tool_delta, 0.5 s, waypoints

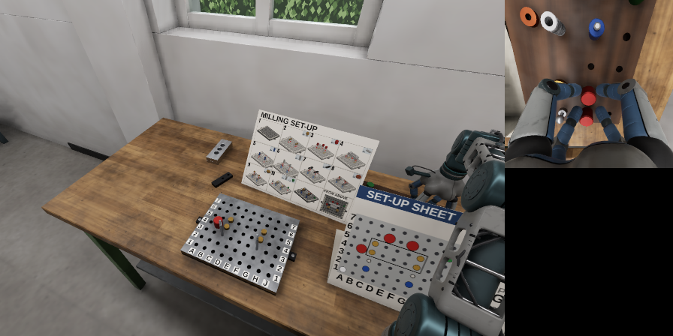R 576 628 479, 0 100 0, 93 0 37, 42, tips 0 -30 157, 31 0 157, 0 30 157, -31 0 158. Base. Head 24 43. Camera 1553, 0 68 73, 100 0 0

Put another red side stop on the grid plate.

R499500510500500500482t500510500i491500500m500491500r509500500 B500500500 E500500
